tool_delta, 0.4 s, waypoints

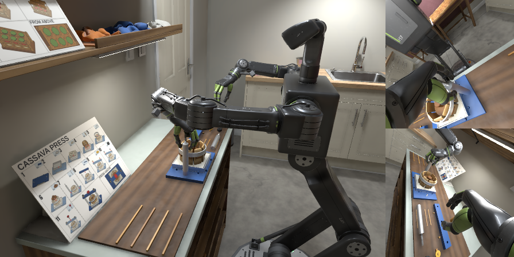R 159 457 1420, -22 96 -16, -75 -27 -60, 40, tips 15 19 124, 23 75 125, 7 75 125, -10 40 66, -21 40 59. L -28 528 1018, 1 100 0, -96 1 27, 29, tips 15 -25 124, 24 -69 125, 7 -69 125, -10 -41 64, -22 -40 57. Base. Camera 699, 0 40 91, 100 0 0

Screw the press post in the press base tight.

R500500500500500500499t500500500i500501500r500500500l500500499 L499501499499500480499t500500500i500500500m500500500r500500502l500500502
